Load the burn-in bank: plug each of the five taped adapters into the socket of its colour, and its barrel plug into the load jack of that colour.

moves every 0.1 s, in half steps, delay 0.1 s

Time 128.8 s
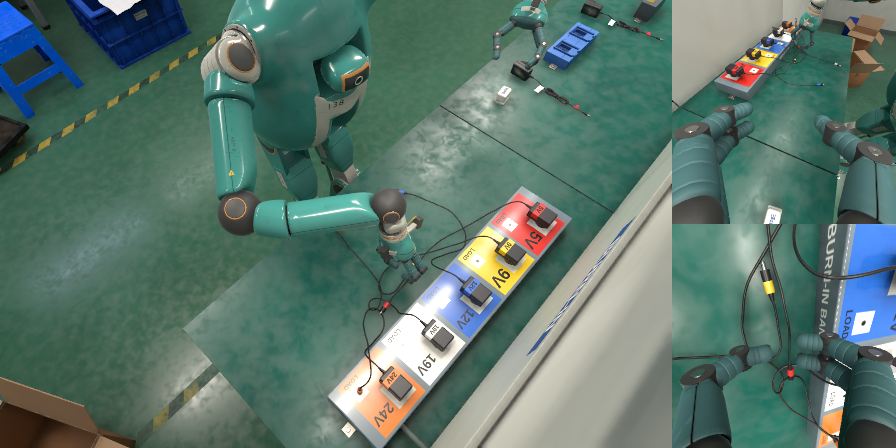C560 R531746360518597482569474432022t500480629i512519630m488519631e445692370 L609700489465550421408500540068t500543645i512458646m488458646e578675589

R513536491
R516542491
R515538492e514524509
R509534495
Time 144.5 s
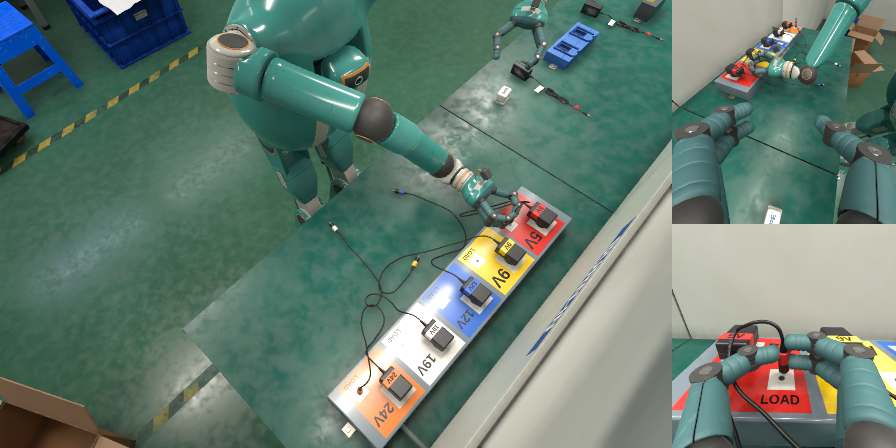C560 R603736391571503430430493429004t500488628i512508630m488510630e513678418 L609700489465550421408500540068t500543645i512458646m488458646e578675589

R501498501506500500500
R500498500
hold
hold
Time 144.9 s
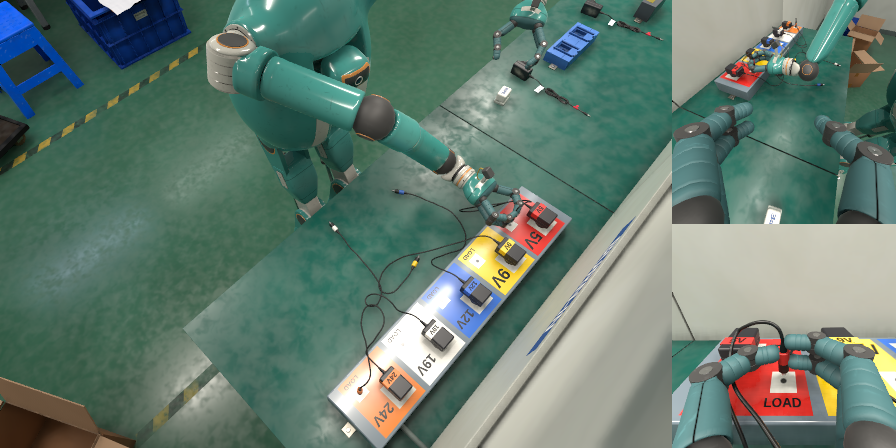C560 R604735391571507430430496429004t500488628i512508630m488510630e513676417 L609700489465550421408500540068t500543645i512458646m488458646e578675589

hold
R499504501501500499500t500518488i500485491m500484491
R497506503t500520486i500483490m500482490
R499508501503500500500t500520485i500483489m500482489
R501510499i500482489
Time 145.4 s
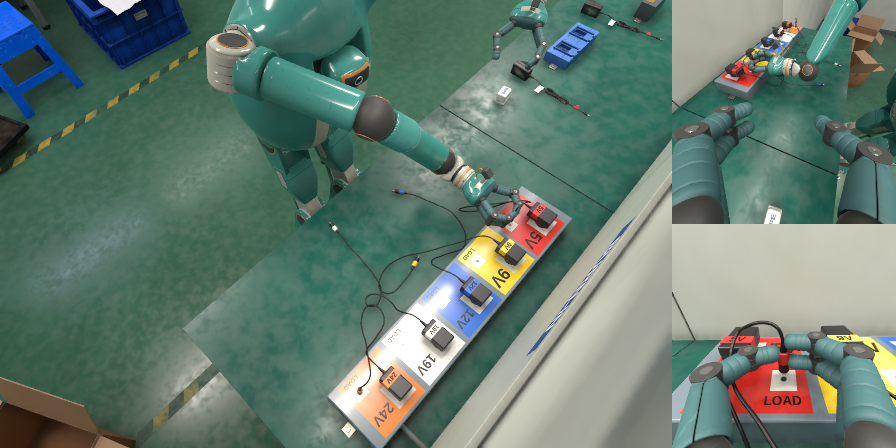C560 R603736392571507430430497428004t500488628i512508630m488510630e513676417 L609700489465550421408500540068t500543645i512458646m488458646e578675589

R504510496500500500500t500520485
R504510496
R501508499
R499510501
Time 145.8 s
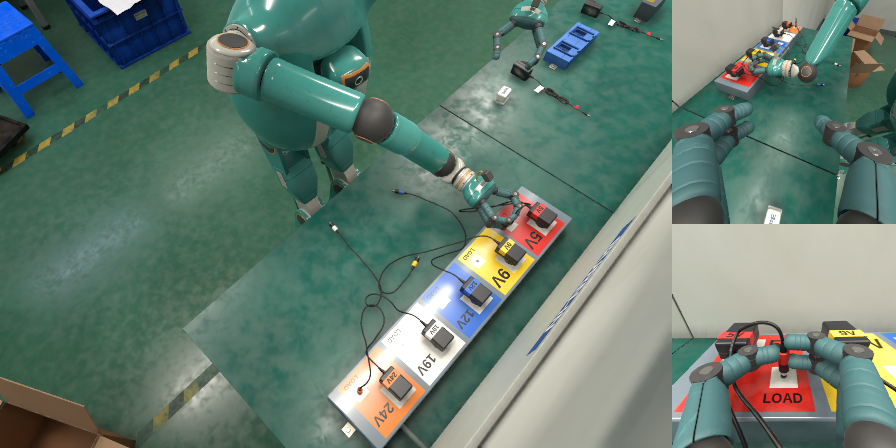C560 R604738391571507430430498428003t500488629i512508630m488510630e513679417 L609700489465550421408500540068t500543645i512458646m488458646e578675589

R498516504
R498522504
R497528506
R494532505
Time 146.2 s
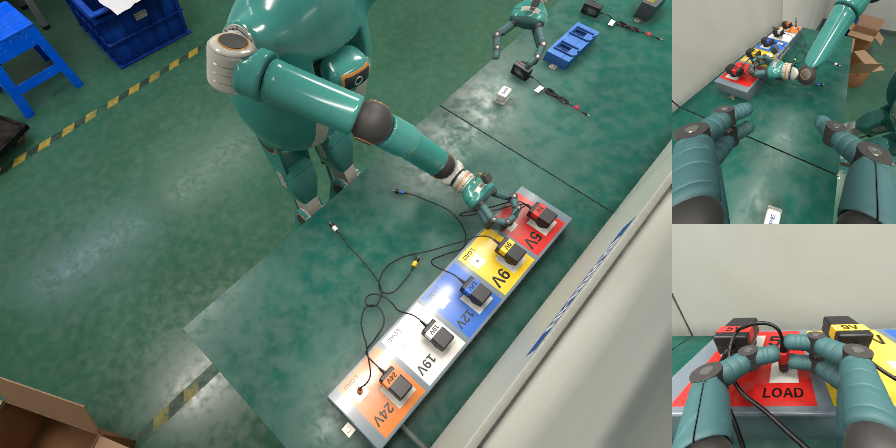C560 R604740391571507430430497428003t500488629i512507630m488510630e513682418 L609700489465550421408500540068t500543645i512458646m488458646e578675589

R494526505
hold
hold
R494524508
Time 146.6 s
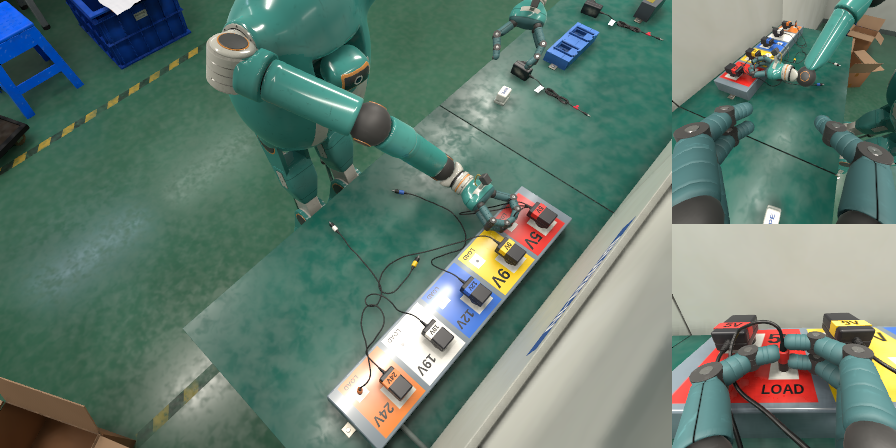C560 R604741391571505430430498429003t500488629i512508630m488510630e512684419 L609700489465550421408500540068t500543645i512458646m488458646e578675589

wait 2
R496516504
R499508501
R500502500
R501500499
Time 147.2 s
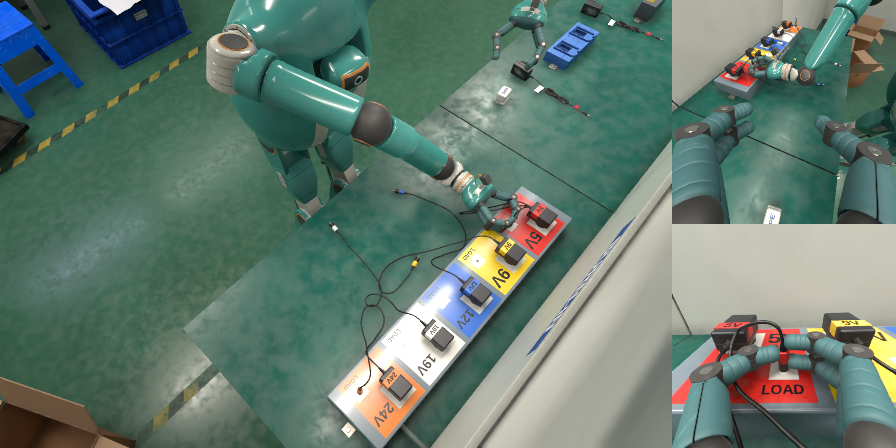C560 R604741391571507430430498429003t500488629i512508630m488510630e513683419 L609700489465550421408500540068t500543645i512458646m488458646e578675589

R501498499
hold
hold
hold
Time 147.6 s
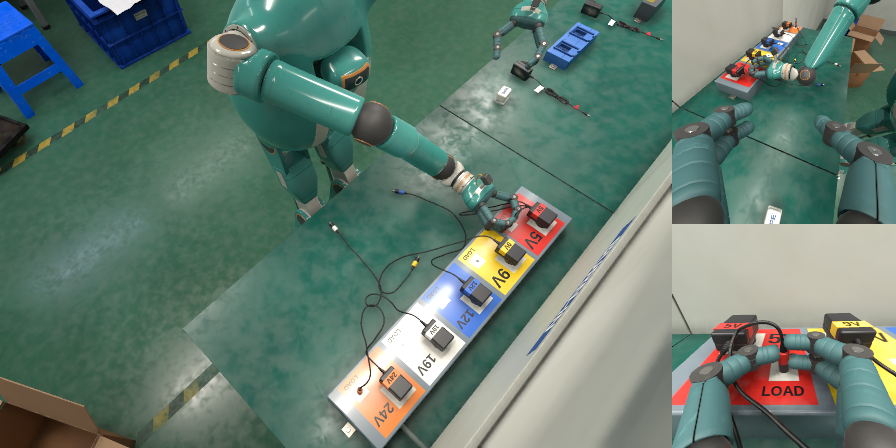C560 R604741391571508430430497428003t500488629i512507630m488510630e513682418 L609700489465550421408501540068t500543645i512458646m488458646e578675589

R500502500
R499506501t500515489i500488492m500487492
Rt500503497i500501497m500499497
Rt500494500i500509500m500507500
Rt500493501i500511501m500508501
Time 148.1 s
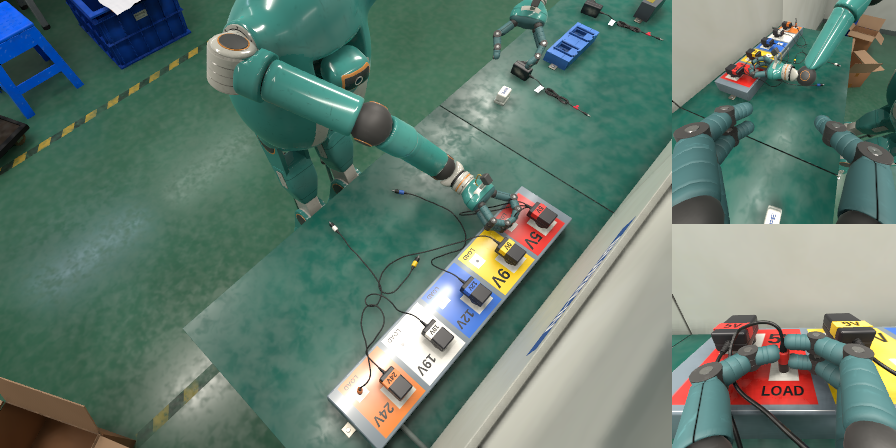C560 R604741391571507430430497428004t500488629i512508630m488510630e513682418 L609700489465550421408501540068t500543645i512458646m488458646e578674590

Rt500492502i500510501m500508501
Ri500505501m500504501
Rt500496501i500501500m500501500
hold
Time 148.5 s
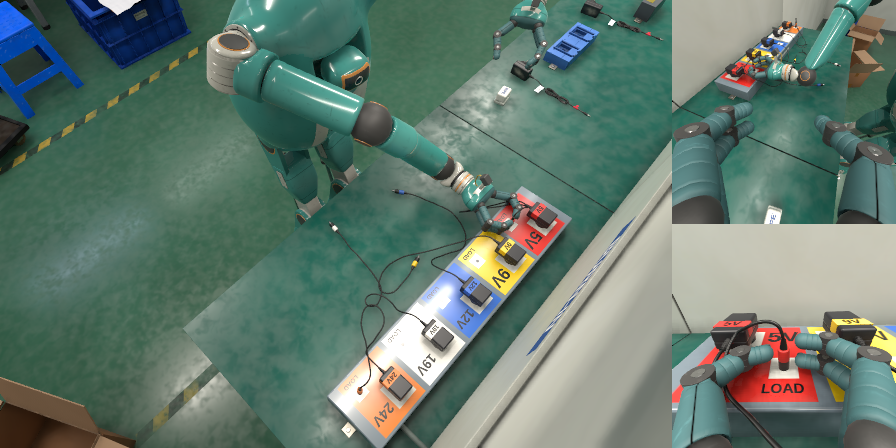C560 R604742391571507430430498428022t500480630i512519631m488519631e513683419 L609700489465550421408500540068t500543645i512458646m488458646e578675589

hold
R482496516t500495499i500504500m500504500
R462488532501502501500t500485499i500512500m500512500
R444476534508510506500t500479504i500520509m500520509
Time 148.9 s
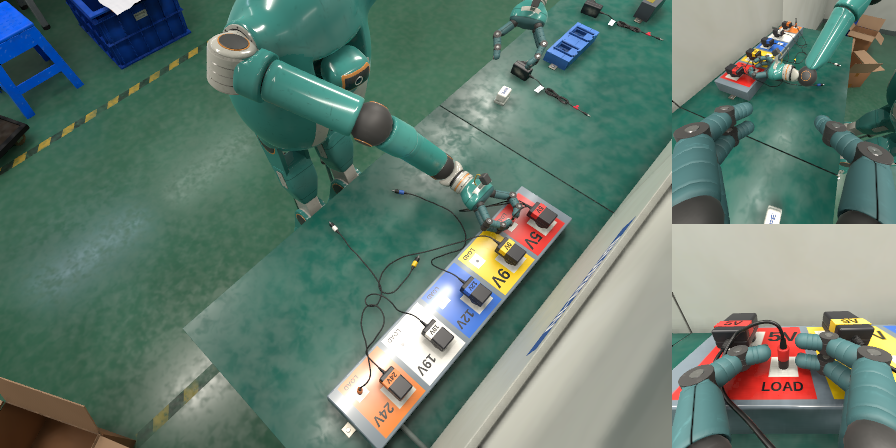C560 R602741393571507430430497428024t500478630i512519631m488519631e513681418 L609700489465550421408500540068t500543645i512458646m488458646e578675589

R432466526515520514500t500480513i500524515m500524515
R426458505527534521500t500476515i500525514m500525514
R421452485541548528500t500477510i500527507m500527507
R422450476547552528500t500476504i500527502m500527502
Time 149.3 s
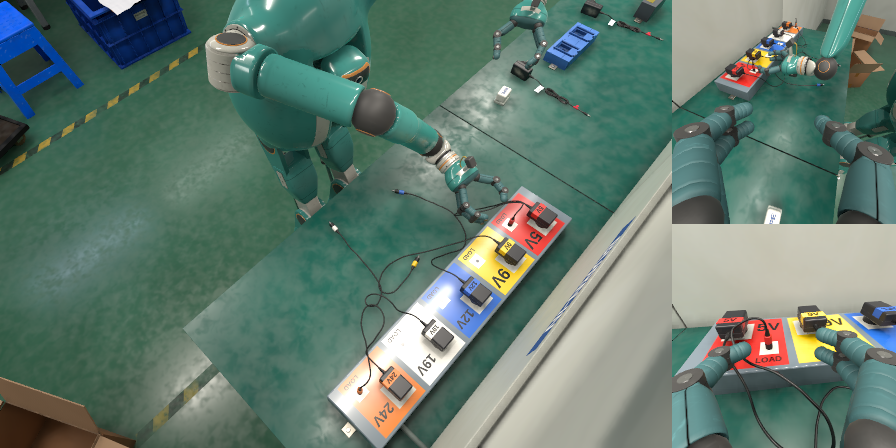C560 R590736398563519424423498436068t500456638i512542642m488542642e512666412 L609700489465550421408500540068t500543645i512458646m488458646e578675589

R422452473551552524500t500481501i500516501m500516501
R421458472554552518500i500512500m500512500
R419466470556552514500m500505500
R419476470556552509500
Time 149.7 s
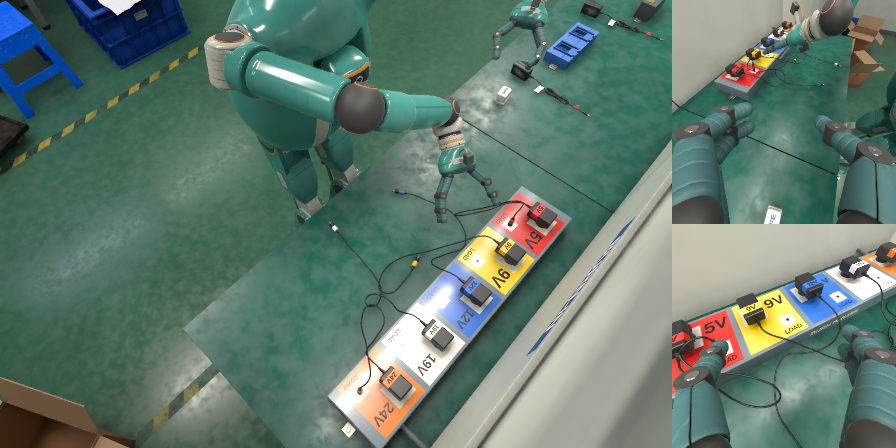C560 R569726391521561424404500473126t500426645i512571647m488571647e504651399 L609700489465550421408500540068t500543645i512458646m488458646e578675589

R418482466556554503500
R418490466557552497500e416492428
R417498467556552493500e403500426
R414504467554552489500e389510428
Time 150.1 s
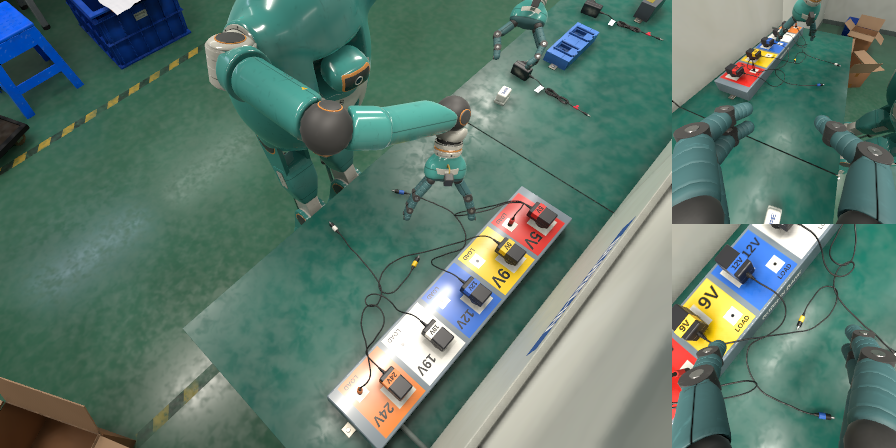C560 R551722385495589454401500512126t500425646i512574647m488574647e488648383 L609700489465550421408500540068t500543645i512458646m488458646e578675589

R417516467552548483500e379520434
R433532474541540482500
R449556482530530486500
R472558490516516491500
